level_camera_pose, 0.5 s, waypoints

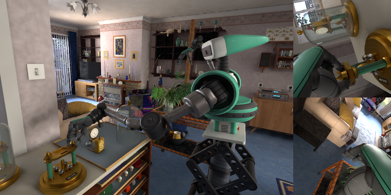R 325 10 1415, 1 100 1, -85 1 52, 96, tips 15 -12 123, 21 106 124, 4 106 125, -13 107 122, -28 104 102. L -321 379 669, 6 50 -86, 100 1 7, 4, tips 16 -33 123, 16 -61 125, 7 -44 64, -10 -41 57, -21 -41 52. Base. Camera 1332, 1 22 97, 100 -4 0
R581502604501600501415501552096t500500500i500500500m500500500r500500500l500500500 L420595417506550414600501507004t500500500i500500500m500500500r500500500l500500500 B500500500

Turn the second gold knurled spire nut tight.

L420595418481550416598501478000t503469486i507534483m500499499r499497498l500499499
